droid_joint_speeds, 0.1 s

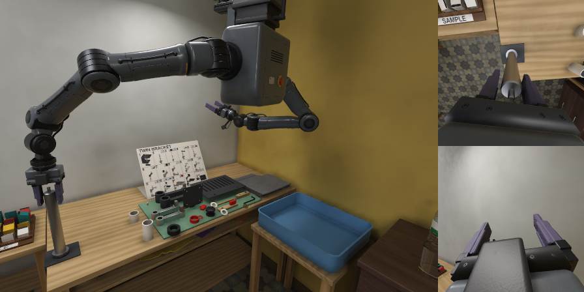R joints -44 20 -10 138 19 20 3, 376 -237 1286, 92 8 39, 6 -100 6, 94. L joints 78 58 -119 53 -54 16 -124, 469 613 992, 1 1 -100, -59 -81 -1, 48. Torso joints 717. Base. Camera -407 881 1394, 53 -81 -26, -83 -55 2

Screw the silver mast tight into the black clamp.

[0.00, 0.00, 0.00, 0.00, 0.00, 0.00, 0.00, 0.00, -0.26, 0.02, 0.53, -0.15, -0.22, -0.15, 1.73, 0.49, 0.000, 0.000, 0.000, 0.00]
